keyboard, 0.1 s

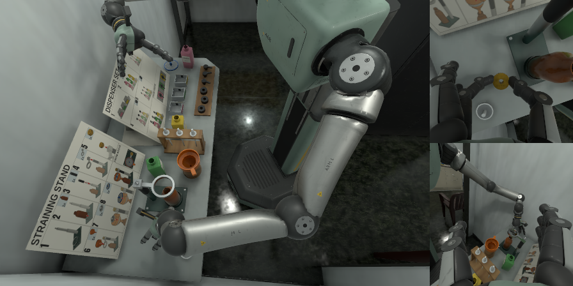R -234 498 543, 54 11 -84, -77 -33 -54, 126, tips 0 -75 145, 23 74 147, 0 74 147, -23 74 147. L -234 853 140, -36 92 18, 46 1 89, 23, tips 0 21 144, 23 -80 144, 0 -19 146, -23 -81 144. Base. Camera 1794, -5 88 47, 100 6 0

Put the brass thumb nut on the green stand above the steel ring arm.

L> a1 r25 s2 k1 x15
